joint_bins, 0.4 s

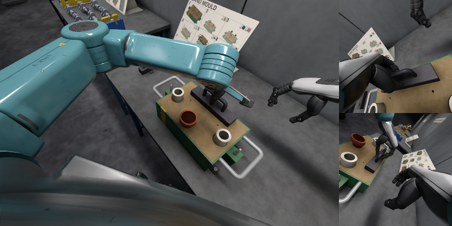R joints 110 71 -104 123 89 -51 9, 440 -230 202, 0 1 -100, 71 71 0, 53, tips 15 13 125, 24 80 125, 6 81 125. L joints 90 13 -89 108 47 -87 82, 459 -38 161, 1 1 -100, -97 23 0, 19, tips 15 -28 124, 25 -63 126, 6 -62 124. Torso joints 333. Base. Camera 126 21 526, 52 17 -84, 30 -95 0

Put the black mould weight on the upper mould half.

128 128 128 128 128 128 128 142 128 128 128 128 128 128 128 128 128 129 128 129 128 129 127 128 74 128 127 129 128 129 129 128 128 128 128 128 128 128
